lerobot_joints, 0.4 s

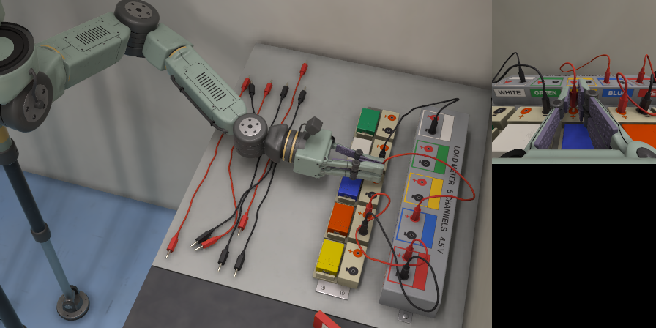R joints -65 75 106 114 28 -35 79, 877 -42 68, 95 -32 -3, -32 -95 0, 12. Torso joints 619. Base. Camera 621 -873 1084, 1 64 -77, 100 -2 -1
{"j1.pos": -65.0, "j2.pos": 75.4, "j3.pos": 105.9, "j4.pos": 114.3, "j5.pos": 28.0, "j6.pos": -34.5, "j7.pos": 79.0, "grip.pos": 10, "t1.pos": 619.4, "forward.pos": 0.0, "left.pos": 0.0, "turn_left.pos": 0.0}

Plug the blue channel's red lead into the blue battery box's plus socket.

{"j1.pos": -65.0, "j2.pos": 73.5, "j3.pos": 106.7, "j4.pos": 113.0, "j5.pos": 29.8, "j6.pos": -33.8, "j7.pos": 78.8, "grip.pos": 5, "t1.pos": 619.1, "forward.pos": 0.1, "left.pos": 0.0, "turn_left.pos": 0.0}
